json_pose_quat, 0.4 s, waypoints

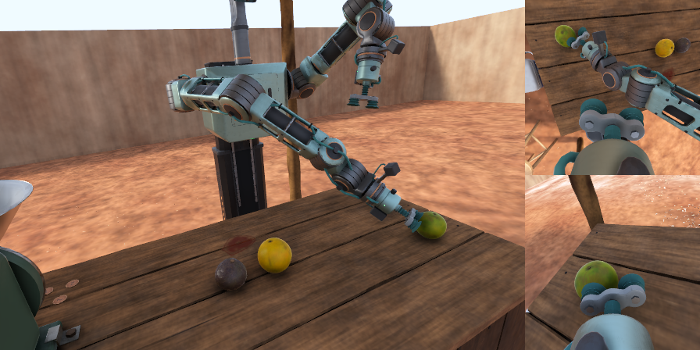R 731 126 45, 73 45 -51, 52 -85 0, 0. L 566 102 306, 11 -27 -96, -42 -89 20, 40. Camera 1103 -429 397, -86 38 -33, 43 90 -8
{"right": {"position": [0.731, 0.126, 0.045], "rotation": [0.133, -0.836, -0.238, -0.476], "gripper": 0.000}, "left": {"position": [0.566, 0.102, 0.306], "rotation": [0.121, 0.968, -0.206, 0.080], "gripper": 0.040}}

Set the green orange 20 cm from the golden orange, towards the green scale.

{"right": {"position": [0.716, 0.041, 0.138], "rotation": [0.108, -0.849, -0.192, -0.480]}}
